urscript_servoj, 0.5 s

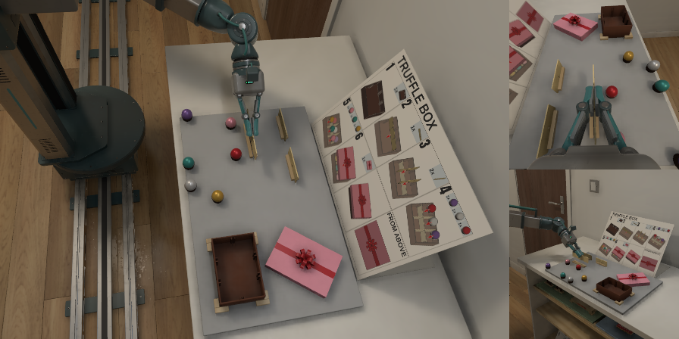R joints 34 79 82 67 -56 -56 -101, 542 -523 84, 0 -82 -57, -100 0 0, 1. Torso joints 642. Camera 388 -1014 837, 17 45 -88, 98 -18 9
servoj([0.5988, 1.3731, 0.082, 0.067, -0.9700, -0.9704, -1.7544])
rq_move(253)
set_torso([0.642])

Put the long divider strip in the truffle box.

servoj([0.7891, 1.4458, 0.106, 0.092, -0.8730, -0.8627, -1.9677])
rq_move(254)
